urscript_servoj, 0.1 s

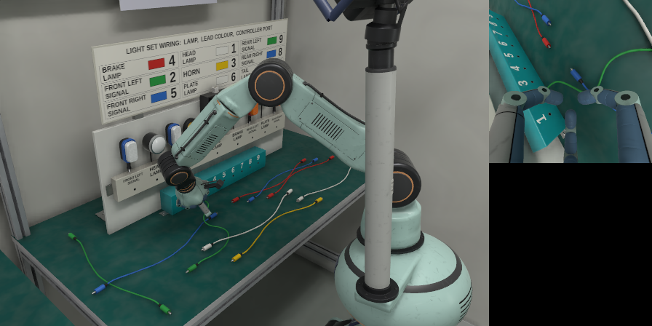R joints -29 42 92 -48 59 -39, 495 129 65, 16 -57 -81, -14 80 -59, 25, tips 0 -21 132, 18 10 133, -18 11 133. Torso joints 254. Base. Camera -292 937 774, 54 -71 -44, -79 -62 2
servoj([-0.5107, 0.7260, 1.6013, -0.8314, 1.0345, -0.6831])
rq_move(209)
set_thumb([0.000, -0.021, 0.132])
set_index([0.018, 0.010, 0.133])
set_middle([-0.018, 0.011, 0.133])
set_torso([0.254])
set_base([0.000, 0.000, 0.0000])

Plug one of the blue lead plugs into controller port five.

servoj([-0.4729, 0.7659, 1.5096, -0.6744, 1.0651, -0.7178])
set_thumb([0.000, -0.020, 0.133])
set_index([0.017, 0.010, 0.132])
set_middle([-0.018, 0.010, 0.132])
